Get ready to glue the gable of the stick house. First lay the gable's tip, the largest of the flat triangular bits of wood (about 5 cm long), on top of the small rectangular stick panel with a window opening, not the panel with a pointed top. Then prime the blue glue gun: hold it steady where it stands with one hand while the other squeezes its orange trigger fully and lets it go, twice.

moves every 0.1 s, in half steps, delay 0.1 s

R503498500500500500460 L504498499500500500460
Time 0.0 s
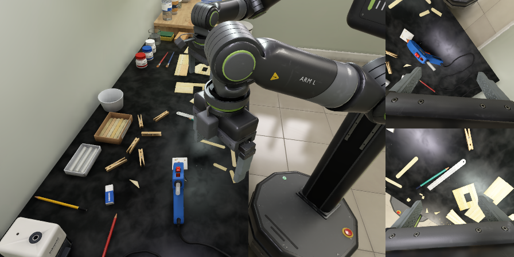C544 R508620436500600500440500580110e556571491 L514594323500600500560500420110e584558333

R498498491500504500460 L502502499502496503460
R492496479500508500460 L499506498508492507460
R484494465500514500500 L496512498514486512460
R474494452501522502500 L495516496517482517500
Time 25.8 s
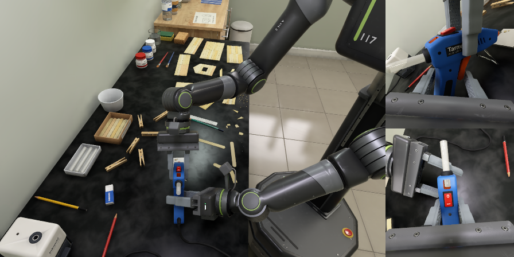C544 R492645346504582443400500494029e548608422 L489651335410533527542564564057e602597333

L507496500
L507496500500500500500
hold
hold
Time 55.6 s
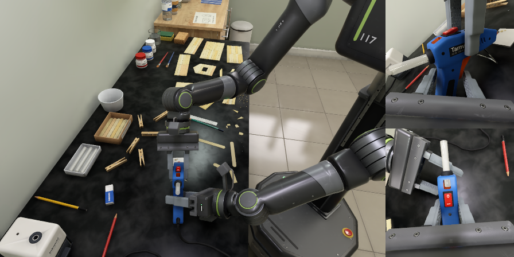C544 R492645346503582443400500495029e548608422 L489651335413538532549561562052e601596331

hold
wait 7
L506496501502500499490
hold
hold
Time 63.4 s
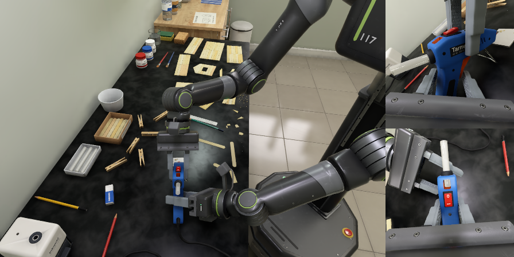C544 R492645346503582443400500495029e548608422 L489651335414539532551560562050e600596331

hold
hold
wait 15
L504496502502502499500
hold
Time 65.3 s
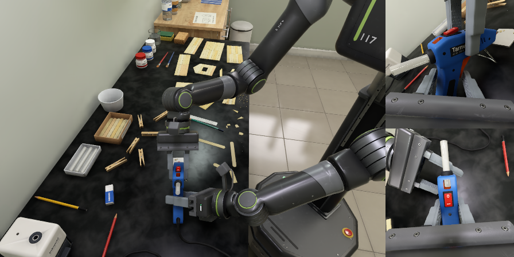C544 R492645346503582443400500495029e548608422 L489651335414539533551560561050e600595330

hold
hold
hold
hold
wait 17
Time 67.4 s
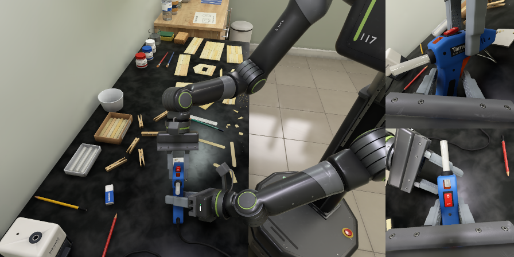C544 R492645346503582443400500495029e548608422 L489651335414540533552560561050e600595330

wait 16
L507498502502500499490
hold
hold
hold
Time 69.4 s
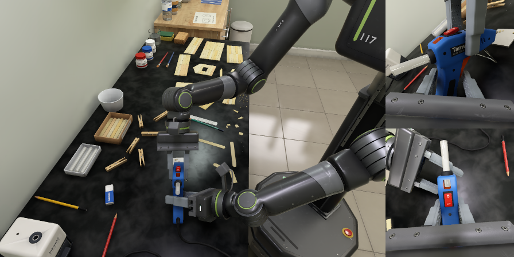C544 R492645346503582443400500494029e548608423 L489651335415540534552560561049e600595330

hold
hold
hold
hold
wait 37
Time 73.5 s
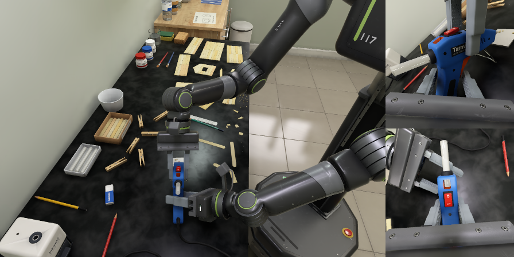C544 R492645346503582443400500494029e548608423 L489651335415540534552560561049e600595330

hold
hold
hold
hold
hold
hold
hold
hold
L504498502
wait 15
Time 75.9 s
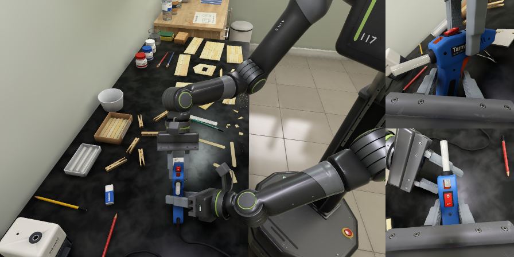C544 R492645346503582443400500494029e548608422 L489651335415540534552560561049e600595330

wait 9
L504496502
hold
hold
L503496500
hold
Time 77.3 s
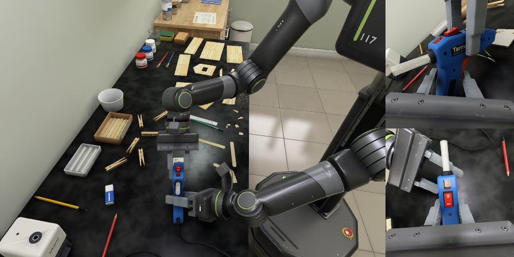C544 R492645346503582443400500494029e548608422 L489651335415540534552560561049e600595330

hold
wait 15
L506496501501498502522
L506496501501496504500
L507498502500492507500
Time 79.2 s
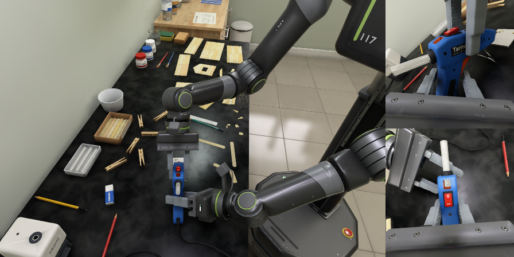C544 R492645346503582443400499494029e548608422 L489651334414539534552560561049e600595330

L508500504500490507500
L508496501502492509500
L509496498500494507500
L507496500499494506500
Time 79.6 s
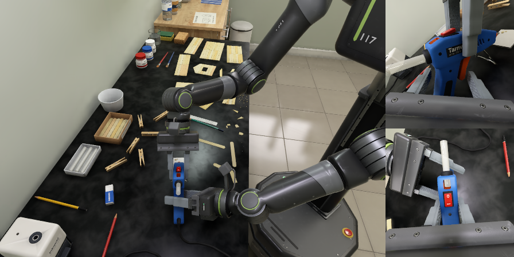C544 R492645345504582443400500494029e548608422 L489651335411535529545563564071e602597332

L506496501499496506500
L506496501
hold
hold
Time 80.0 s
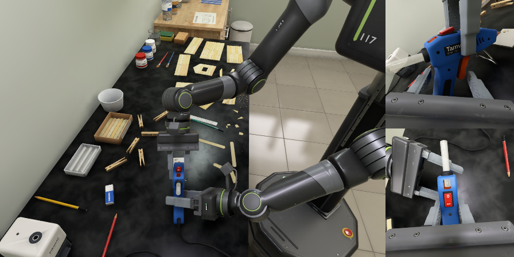C544 R492645346504582443400500494029e548608422 L490652335409532527542564565071e603598333

hold
hold
L507494500
L507492500
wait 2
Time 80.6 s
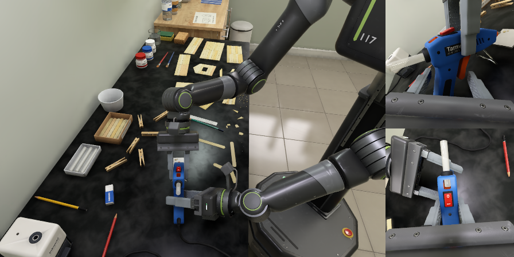C544 R492645346504582443400500494029e548608422 L490651335409532527542564564071e603598334

hold
L506496501500500500460
L506496501500500500460
L506494501500500500460
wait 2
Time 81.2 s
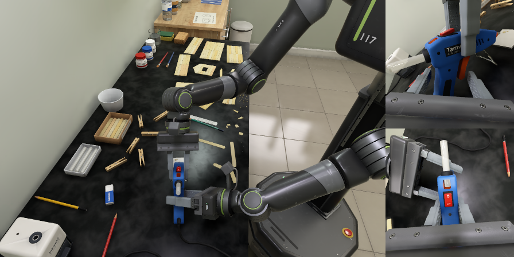C544 R492645346504582443400500494029e548608422 L490651335409532527542564564067e604599334

L504496499500500500460
L506498501500500500490
L506498501500500500490
L506498501500500500490
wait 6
L504496499
hold
hold
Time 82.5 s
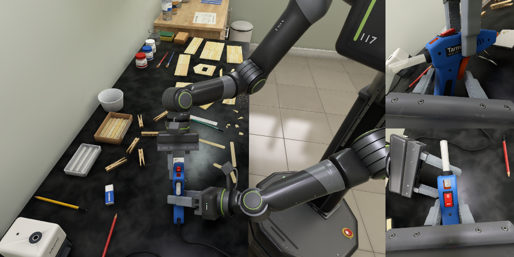C544 R492645346503582443400500494029e548608422 L490651335409533527542564564058e604599334

hold
hold
hold
L503494498
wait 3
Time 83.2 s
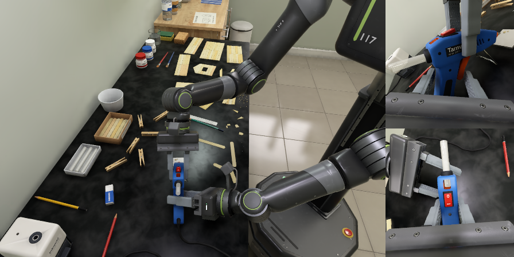C544 R492645345503582443400500494029e548608422 L490651335409533527542564564058e604599334

hold
hold
hold
hold
hold
hold
L504496499502500499500
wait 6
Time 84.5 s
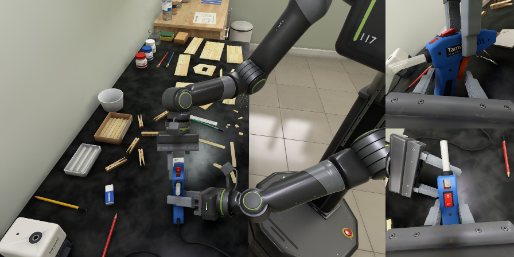C544 R492645345503582443400500494029e548608422 L490651335410533527543564564057e603598333

hold
hold
hold
hold
hold
hold
hold
L504496499502500499500
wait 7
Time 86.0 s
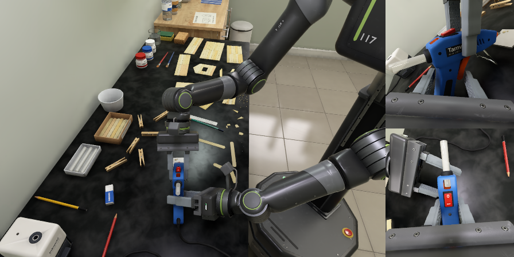C544 R492645345503582443400500494029e548608422 L490651335410533528543564564057e603598333

hold
hold
hold
hold
L504496499502500499500
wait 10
L506496501502500499500
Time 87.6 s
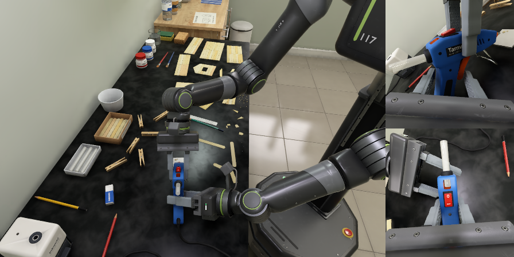C544 R492645345503582443400500494029e548608422 L490651335410533528543564564057e603598333

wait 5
L504496499
hold
hold
hold
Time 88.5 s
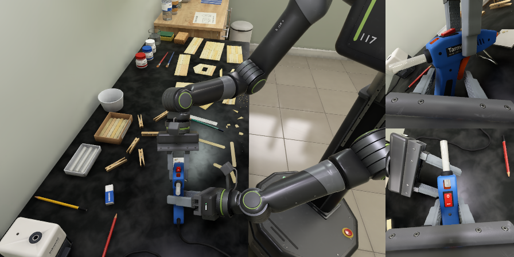C544 R492645345503582443400500494029e548608422 L490651335410534528543564564057e603598333

hold
L504494499
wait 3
L503494498
hold
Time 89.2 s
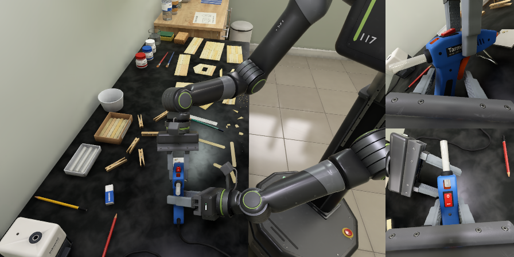C544 R492645345504582443400500494029e548608422 L490651335410534528544563564057e604599333

L503494498502500499500
hold
L504494499
hold
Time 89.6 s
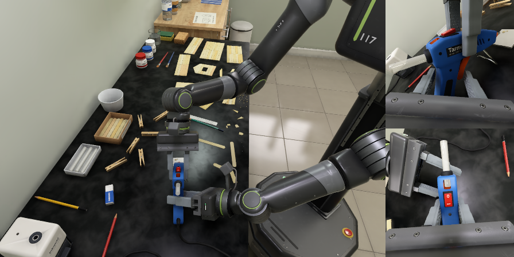C544 R492645345503582443400500494029e548608422 L490651335410534528544563564057e603598333

hold
hold
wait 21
L504494499502500499500
hold
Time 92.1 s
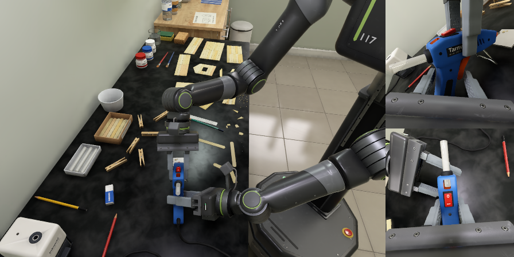C544 R492645345503582443400500494029e548608422 L490651335410534528544563564056e603598333

hold
hold
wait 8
L504494499500500500490
hold
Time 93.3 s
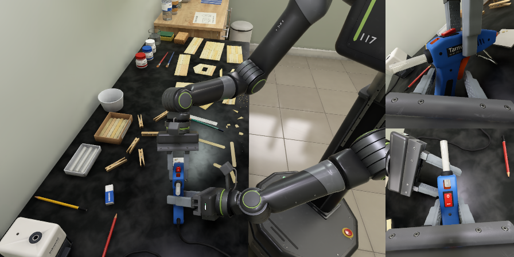C544 R492645345503582443400500494029e548608422 L490651335411535528544563564056e603598333

hold
hold
hold
hold
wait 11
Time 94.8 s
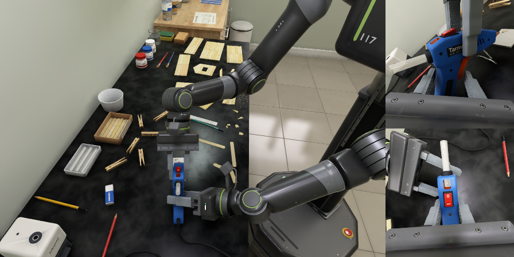C544 R492645345503582443400500494029e548608422 L490651335411535528545563563055e603599333

hold
hold
L503494498
hold
L503494498502500499500
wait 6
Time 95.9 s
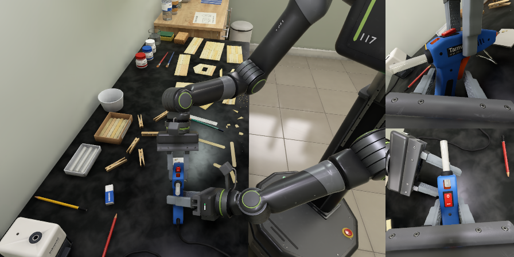C544 R492645345503582443400500494029e548608422 L490651334411535529545563563055e603598333

hold
hold
hold
hold
hold
hold
hold
L504494499
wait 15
L504494499502500499500
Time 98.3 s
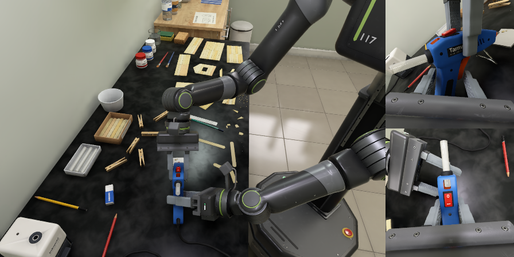C544 R492645345503582443400500494029e548608422 L490651334411535529545563563055e603598333

hold
hold
hold
hold
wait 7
